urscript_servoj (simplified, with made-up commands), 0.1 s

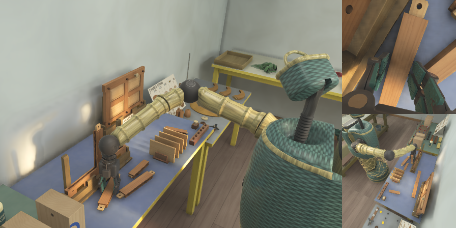R joints 102 7 68 84 104 72 145, 754 171 30, 0 0 -100, -95 -31 0, 51. Torso joints 528. Base. Camera 88 1049 995, 36 -81 -46, -89 -45 8
servoj([1.7719, 0.1276, 1.1902, 1.4722, 1.8141, 1.2489, 2.5256])
rq_move(139)
set_torso([0.528])
set_base([0.000, 0.000, 0.0000])

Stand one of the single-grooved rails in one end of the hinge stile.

servoj([1.7645, 0.1261, 1.1834, 1.4735, 1.8065, 1.2390, 2.5294])
set_base([0.000, 0.000, 0.0001])
